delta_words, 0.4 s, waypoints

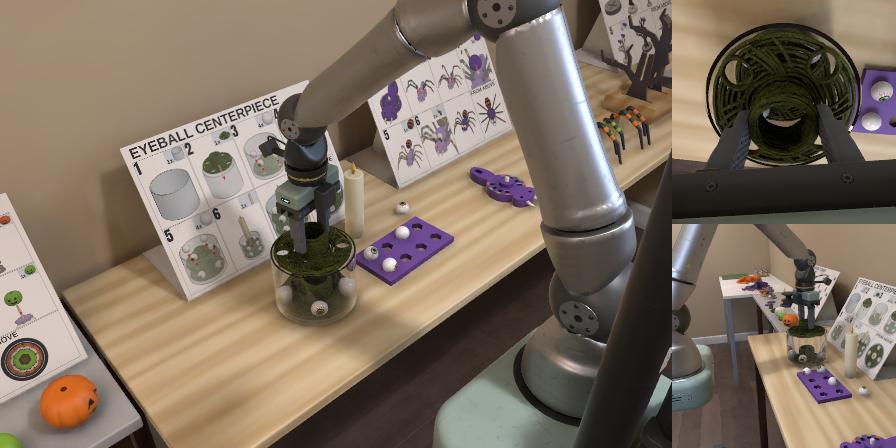R -64 645 837, 0 100 1, 59 -1 81, 54. Base. Camera 788, -2 60 80, 100 4 0

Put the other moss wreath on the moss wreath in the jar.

R down 44 near 1 tipaway 0 close 10 B500500500
